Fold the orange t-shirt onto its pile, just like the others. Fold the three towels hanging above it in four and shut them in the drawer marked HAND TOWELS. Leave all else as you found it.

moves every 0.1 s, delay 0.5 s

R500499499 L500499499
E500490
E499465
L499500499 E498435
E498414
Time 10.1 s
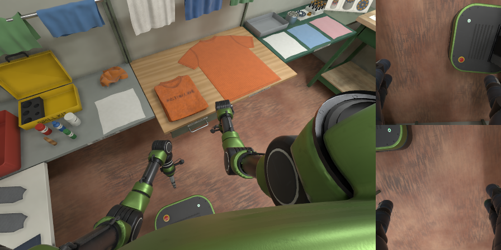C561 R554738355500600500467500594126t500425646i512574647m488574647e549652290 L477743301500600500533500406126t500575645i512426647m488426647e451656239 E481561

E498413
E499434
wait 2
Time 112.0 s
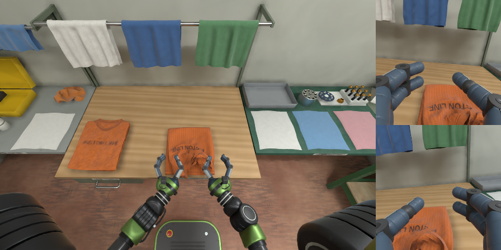C555 R532671319499501600600501501039t500471645i512528647m488528647e572641185 L481671320500497600600501500039t500529646i512472647m488472647e415645199 E500555

B550535535
B547533532
B541529528
B532523523
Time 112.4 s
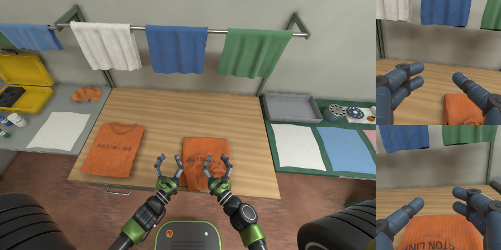C555 R532671319499502600600500501039t500471645i512528647m488528647e573641185 L482672319500498600600500500039t500529646i512472647m488472647e416645198 E500555

B523516516
B513508509
hold
hold
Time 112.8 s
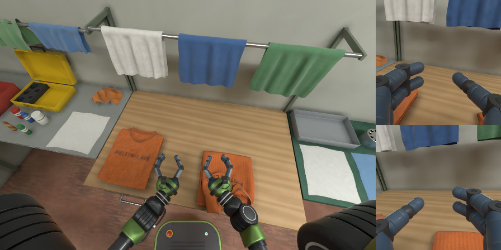C555 R533671318499502600600500501039t500471645i512528647m488528647e574641180 L482672319500498600600500500039t500529646i512472647m488472647e418645195 E500555

hold
hold
hold
hold
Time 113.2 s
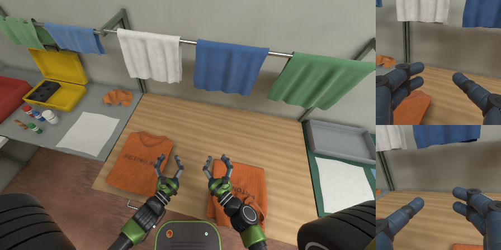C555 R533671317499502600600499501039t500471645i512528647m488528647e574641182 L483672318501498600600500499039t500529646i512472647m488472647e418645196 E500555

hold
hold
hold
E497501
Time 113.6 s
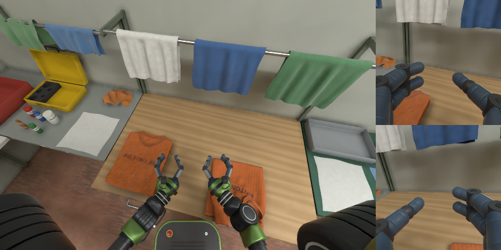C555 R532671318499502600600500501039t500471645i512528647m488528647e572641185 L482671319500497600600500500039t500529646i512472647m488472647e416645198 E500555

E481504
E452510
E424515
E412518
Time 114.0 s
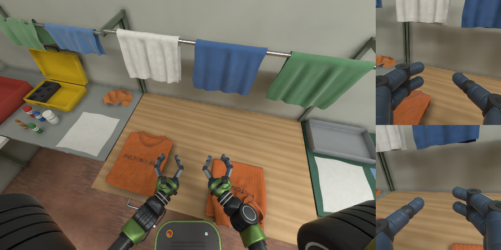C555 R533671318499502600600500501039t500471645i512528647m488528647e573641184 L482672319500498600600500500039t500529646i512472647m488472647e416645197 E500555

E422516
E449510
hold
hold
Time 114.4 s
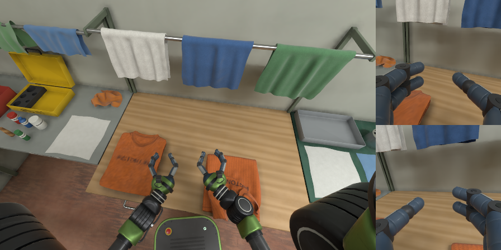C557 R522670321488502599599500512039t500471645i512528647m488528647e577640193 L472671316489498599599500511039t500529646i512472647m488472647e420644188 E494556

hold
hold
hold
hold
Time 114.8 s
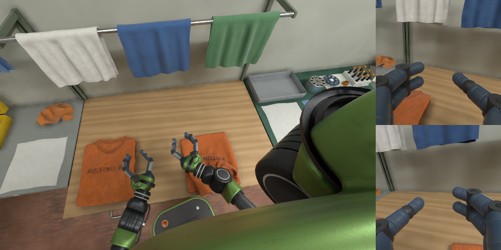C560 R493669324459502591591500541039t500471645i512528647m488528647e584639218 L446670304460498591592500540039t500529646i512472647m488472647e436643166 E476560

R501499501500501500500 L500499500
R502499502 L500497500501500502500
R503499504499502501500 L501494501502500503500
R503499507498502502500 L501492504504500505500
R502498511497502502500 L502489507505500507500
R502498513496502503500 L502486509506501509500
R501498515496502503500 L503482511507501511500
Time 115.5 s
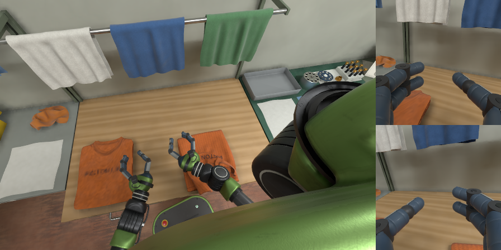C560 R491669324457502590590500543039t500471645i512528647m488528647e584639220 L445669303458498591591500542039t500529646i512472647m488472647e437643165 E475560

R500498516495502504500 L504480513509501513500
R500499517494501504500 L505478514510500515500
R500499518493501504500 L506476515511500517500
R500500519493501503500 L508475515511501518500
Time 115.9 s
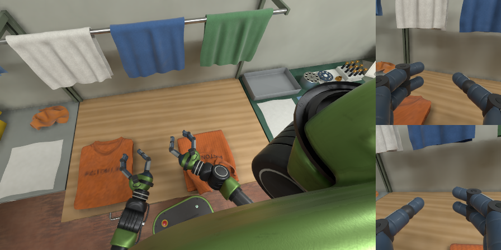C560 R492668326459503591591502541039t500471645i512528647m488528647e582639219 L445667304458492590591504542039t500529646i512472647m488472647e437643166 E475560

R499500519493501503500 L509475515511501519500
R500502518492500503500 L510476514511501519500
R500502517491500503500 L511477513511501519500
R501504517491500502500 L512478512511501519500
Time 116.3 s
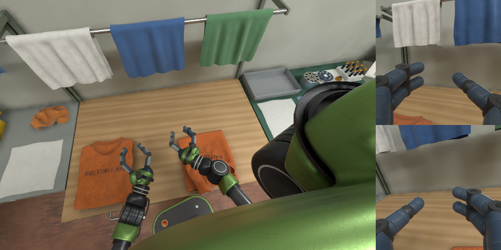C560 R492668331461507592592508538039t500471645i512528647m488528647e577642218 L446660308461476589590513542039t500529646i512472647m488472647e440646169 E475560

R502504517491501501500 L512479512510500519500
R503506516490501501500 L513481512510501519500
R503506516490501501500 L514483511509501519500
R504507515490501501500 L515485511509501519500
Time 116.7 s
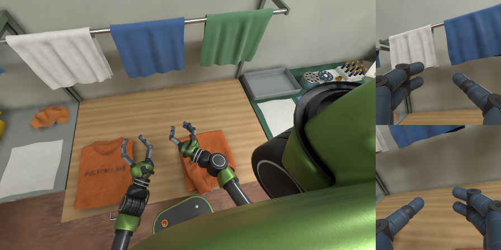C560 R492668337462512591592515537039t500471645i512528647m488528647e570645220 L449651313468459585586526544039t500529646i512472647m488472647e442649175 E475560

R505508515490501500500 L516487511509501520500
R506509514489501500500 L517488511509501520500
R507510514488502500500 L517490511509501520500
R508511513488503499500 L518492510508501520500
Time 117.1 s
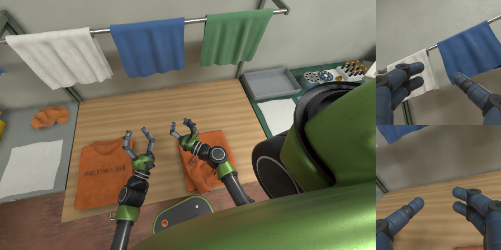C560 R493670343461522590592521534039t500471645i512528647m488528647e564647222 L454643317481442579579539548039t500529646i512472647m488472647e444652181 E475560

R508511512488503499500 L518494510508502520500
R510512512487503499500 L518496510508502520500
R510512511487504499500 L519498511508502520500
R512513511486505499500 L519501511507502520500
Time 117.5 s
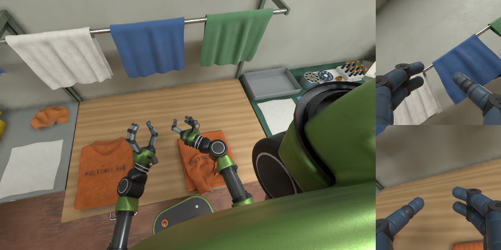C560 R494673349462534586592526530039t500471645i512528647m488528647e560650225 L460637321500429571566553553039t500529646i512472647m488472647e446654187 E475560

R512513510486505498500 L519502510506502520500
R513514509486505498500 L519504510506502520500
R514514508486506498500 L519506510506502520500
R515514507486507498500 L519507511506503520500
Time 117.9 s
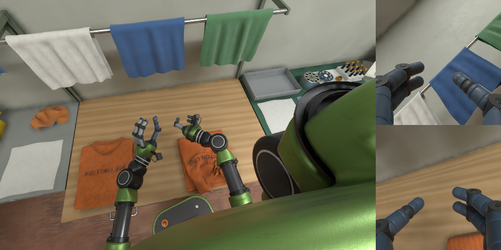C560 R497678354465547581593530522039t500471645i512528647m488528647e556652229 L467635325519425563553562558039t500529646i512472647m488472647e447656194 E475560

R516514507486507498500 L519509510505503520500
R516514506485508498500 L518511511505503520500
R517514505485508498500 L518513510505503520500
R518513504485509498500 L517515510505504520500
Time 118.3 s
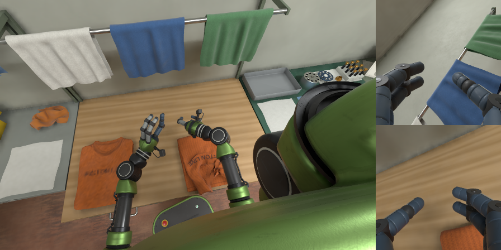C560 R502683358471561574594531512039t500471645i512528647m488528647e553654234 L474635329539427556538568562039t500529646i512472647m488472647e447657200 E475560

R518513503485510498500 L517516510504504520500
R518512503485511498500 L517517510504504520500
R518512502485511498500 L516518510504505520500
R519511501486512498500 L516520509504505520500
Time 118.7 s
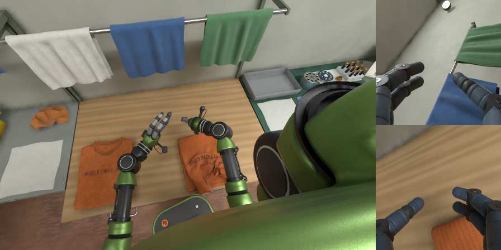C560 R507689360478574564595530498039t500471645i512528647m488528647e551655239 L481639333558435550523571566039t500529646i512472647m488472647e447658207 E475560

R519511500486512498500 L515521510503505520500
R519510500486513498500 L514522509503505520500
R519509500485514498500 L513523509503505520500
R518508499486514498500 L512524508502506520500
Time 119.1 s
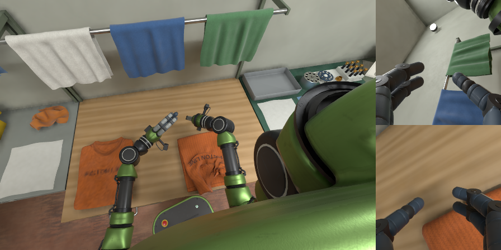C560 R514694361487585551595526482039t500471645i512528647m488528647e549657244 L488645337574449543509571570039t500529646i512472647m488472647e447658214 E475560

R518507499486515498500 L512524508502506520500
R518507498486515498500 L511525507502506520500
R518505498487516498500 L510525507502506520500
R517504497487517498500 L509526506501507519500
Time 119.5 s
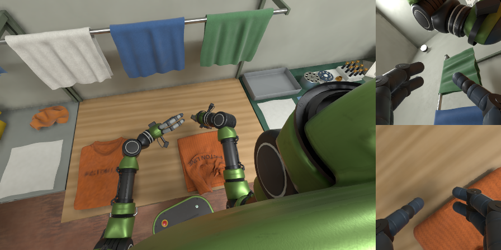C560 R521698362495593536591519464039t500471645i512528647m488528647e548657249 L494653340587467536496569572039t500529646i512472647m488472647e447658221 E475560

R517503498488518498500 L509525506501507519500
R516503498488518497500 L508526505501508519500
R515502498489518497500 L507525505502508520500
R514501498489519497500 L506525505501508520500
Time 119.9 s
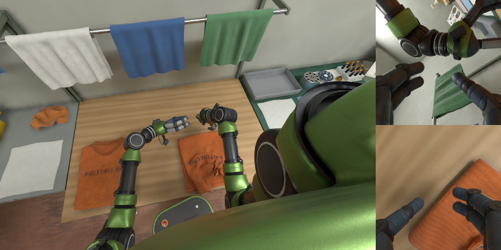C560 R528702361502598520583509445039t500471645i512528647m488528647e547658255 L498663343595488529485564575039t500529646i512472647m488472647e447658228 E475560

R514499498490519498500 L505524505501507519500
R513498499491518498500 L504524503500508519500
R511498499492517498500 L503524503500508519500
R509498499494515498500 L503522502500509520500
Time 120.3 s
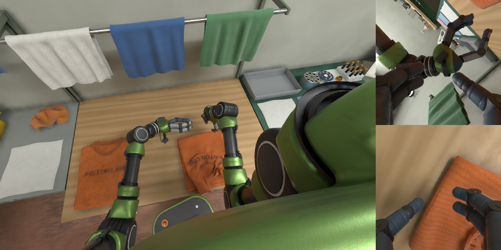C560 R534703360507600503570497428039t500471645i512528647m488528647e547658260 L501673346597511520478559578039t500529646i512472647m488472647e448656234 E475560

R508498499495513498500 L502522502500509519500
R506498499496511498500 L501520502500509519500
R504498499497508498500 L501519501500509519500
R503498499498506499500 L500518501500509519500
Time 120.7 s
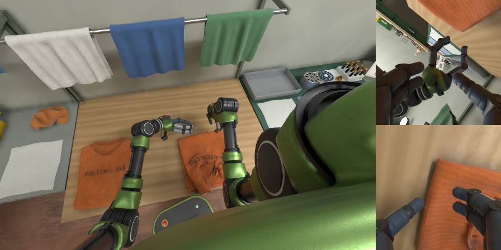C560 R539704359508599488551486415039t500471645i512528647m488528647e547658265 L503682347594533511472552581039t500529646i512472647m488472647e449655241 E475560

L500517500500509519500
R501499499499502500500 L499515500500509519500
L499513500500510519500
L498511500500510519500
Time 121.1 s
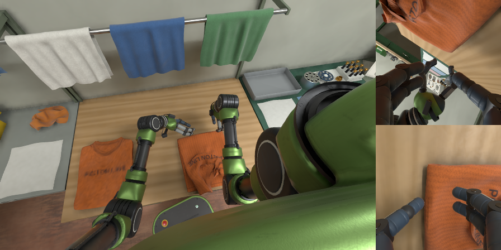C560 R542703359508598481537479410039t500471645i512528647m488528647e546658269 L504690348585552502470546584039t500529646i512472647m488472647e451653247 E475560

L498510500499510519500
L498508500499510519500
L498506500499509519500
L497504500500509519500
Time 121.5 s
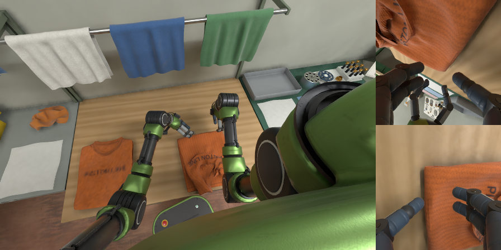C560 R543703359507597477530476408039t500471645i512528647m488528647e546658270 L504698349571570493470539587039t500529646i512472647m488472647e454650253 E475560

L497502500500509518500
L498500500500509517500
L499499500499508515500
L499497500500507513500
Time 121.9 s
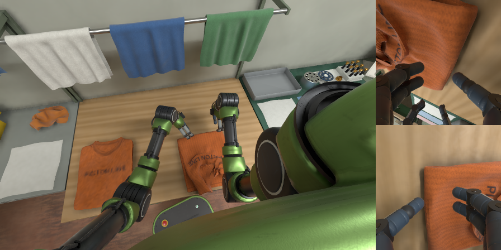C560 R543703359507597477530476408039t500471645i512528647m488528647e546658270 L503702349551584484473533590039t500529646i512472647m488472647e458647258 E475560

L499497500500506511500
L498497500500505509500
L499496499500504507500
L499497499500503505500
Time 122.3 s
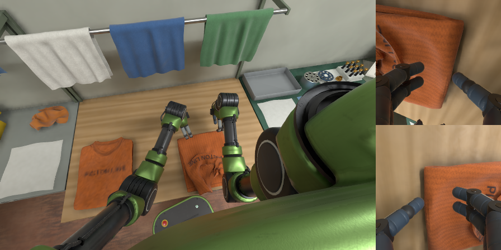C560 R543703359507597477530476408039t500471645i512528647m488528647e546658270 L501704349526594479477528593039t500529646i512472647m488472647e463644262 E475560

L499498499500502504500
hold
hold
hold
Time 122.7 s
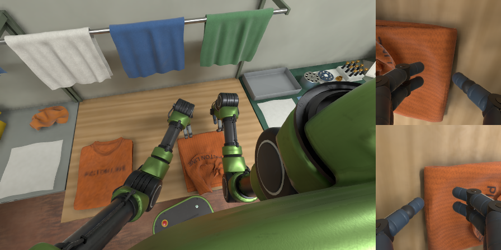C560 R543703359507597477530476408039t500471645i512528647m488528647e546658270 L500704350511597477480525595039t500529646i512472647m488472647e466641265 E475560

hold
hold
R499498498 L499498498
hold
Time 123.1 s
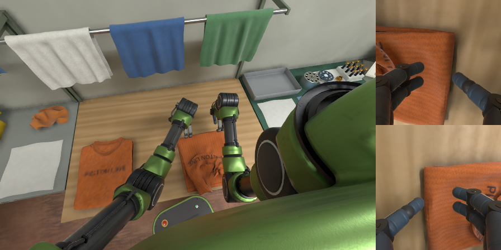C560 R543703359507597477530476408039t500471645i512528647m488528647e546658270 L500703350505597476482524595039t500529646i512472647m488472647e468640266 E475560

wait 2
R499501499 L499502498
R499505499501500500500 L499505499
R499510498 L499511499501500500500
R498515498502500500500 L498515500502499500500
R498518498 L498519499
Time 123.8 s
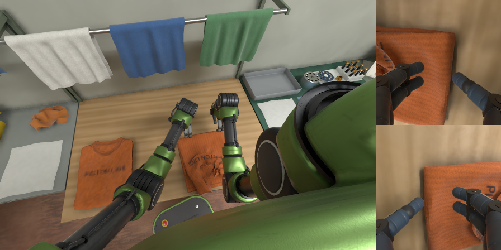C560 R543703359507597477530476408039t500471645i512528647m488528647e546658270 L500703350504597476482524595039t500529646i512472647m488472647e468641266 E475560

R498520498502500500500 L498520499502500500500
R498521498502500501500 L498520499502500500500
R498521498502500501500 L498520499503500500500
R498520498502500501500 L497520499
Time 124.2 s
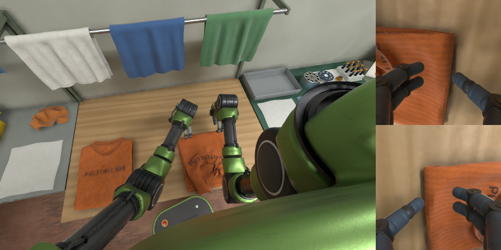C560 R543705359507597477530476408039t500471645i512528647m488528647e546658269 L500705350504597477482524595039t500529646i512472647m488472647e468641266 E475560

R499518498502500500500 L497519499502500500500
R499515498502500500500 L498515500
R499510499 L499510500
L499505499501500500500
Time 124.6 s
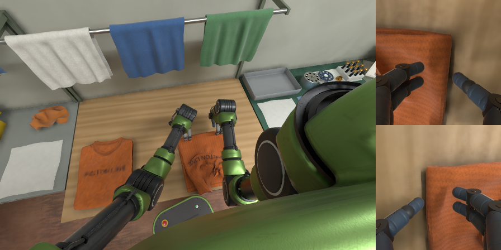C560 R542713359507598480530478407039t500471645i512528647m488528647e546658267 L499713350504598479481522596039t500529646i512472647m488472647e468641266 E475560

hold
hold
hold
R500500498
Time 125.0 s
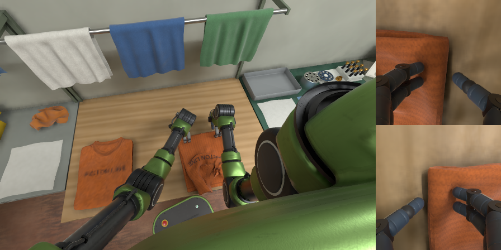C560 R541719359506598481530480407039t500471645i512528647m488528647e546658266 L499719350504598481481520596039t500529646i512472647m488472647e468641266 E475560

R500502498 L500502498
R500505497 L500505498500500501500
R500505498 L500506498
R500505498 L500504498
R500503498 L500503498
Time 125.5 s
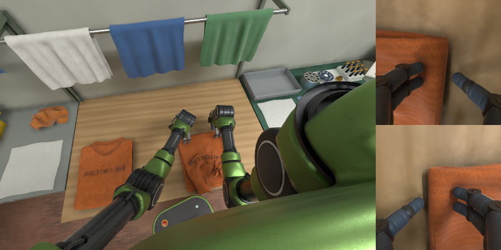C560 R541720359506598482530481407039t500471645i512528647m488528647e546658266 L498720350504598481481519596039t500529646i512472647m488472647e468641266 E475560

R499502498 L500503498
R499501498 L500502498
hold
R500501499 L500502497t500501500
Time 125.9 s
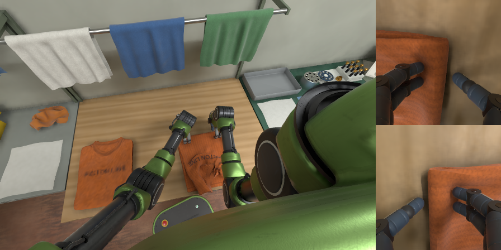C560 R541722358506598482530481407039t500471645i512528647m488528647e546658265 L499722350503598481481519596039t500529646i512472647m488472647e468640266 E475560

hold
R500502498
Li500501500
hold
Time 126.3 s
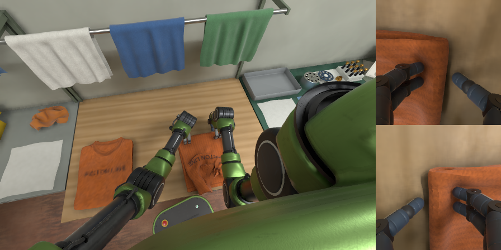C560 R541723358506598482530481407039t500471645i512528647m488527647e546658265 L499723350503598481481519596039t500528645i512472647m488472647e468640267 E475560

R500501498500500500500t500499501 Lt500501501
hold
Rm500501500
hold
Rt500500501 Lt500499500m500501500
R501502498499500500500t500504499i500497499m500497499 L500503497t500496499i500503499m500503499
R501502497t500508498i500494499m500494499 L500503496499501499500t500492498i500506499m500506499
R501502496498500500500t500514496i500489498m500489498 L500502495t500487496i500511497m500510497
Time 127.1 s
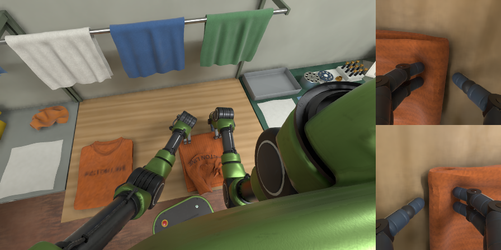C560 R541723358506598483530482407039t500472645i512528647m488527646e546658265 L499723350503598482481519596039t500528645i512473647m488472647e468640267 E475560

R500501496t500513496i500489498m500489498 L500501495t500487496i500511497m500511497
R500500497t500515494i500486496m500486496 L500500496499500499500t500485494i500514496m500514496
R500500497499500499500t500511496i500488497m500489497 Lt500489496i500511497
R500501497498500499500t500507498 L499501497498500500500t500491497i500509498m500509498
R500501497m500494499 L499502497498500500500t500494499i500508499m500507499
R500501497498500499500t500503500i500494499 L500502496497500500500t500495500
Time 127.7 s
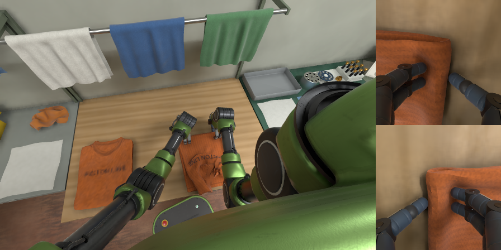C560 R542724358506598482530481407028t500479644i512524646m488523646e546658265 L499723349504598481482519596027t500521644i512477646m488477646e468640266 E475560

R501502496498500499500t500505499i500493498m500494499 L500502496497500499500t500493498i500509498m500509498
R500502496497500499500t500508498i500491498m500492498 L499503496497500499500t500492498m500509498
R500501496497500499500t500511496i500489497m500490497 L499503496497500499500t500491497i500510497m500511497
R500501497496500499500t500512495i500488496m500488496 L499502496497500500500t500490496
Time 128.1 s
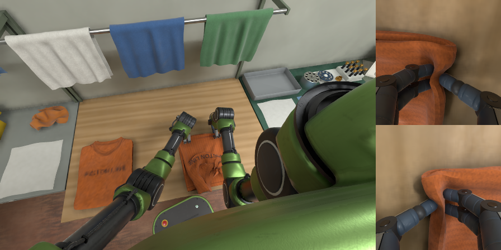C560 R542724357507598480530479407006t500491640i512514644m488513643e546658266 L499723349504598480482521596006t500509639i512487643m488486643e468640266 E475560

R501502497496500499500t500513494i500486495m500487495 L499502495496500500500t500488494i500512495m500513495
R501502496496500499500t500515493i500485494m500486494 L499503495496500499500t500486494i500513495m500514495
R501501496496500499500 L499502495495500499500t500486493i500513495m500514494
R500501496495500499500 L499502495495500499500t500485493i500514495m500514494
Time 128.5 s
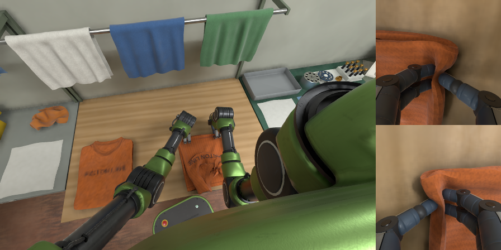C560 R542724356508597477530476408004t500491641i512513644m488512644e546658266 L499724348505597476482524595003t500509641i512489644m488487644e468639268 E475560

R501501496495500498500m500485494 L499502495494500499500m500515494
R501502496495500498500 L499502495494500499500i500514494
R501502496495500498500 L500502495494500499500
R500501497496500499500
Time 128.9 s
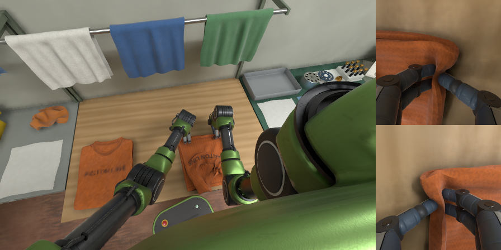C560 R543724355509596473530471409004t500491641i512512645m488512644e546658268 L499724347506596472482528594002t500508641i512490644m488488645e469638270 E475560

L499502496t500485493
hold
hold
Lm500516493
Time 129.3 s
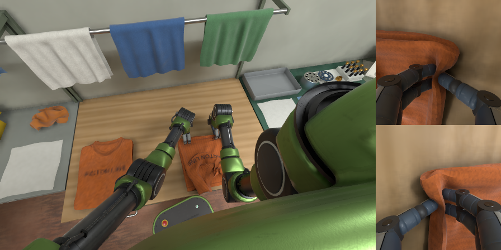C560 R543724354511594467529466411003t500492641i512512645m488512645e546658271 L500723346507594466483534592001t500508641i512490645m488488645e469635273 E475560

R500502498
Li500515494
hold
hold
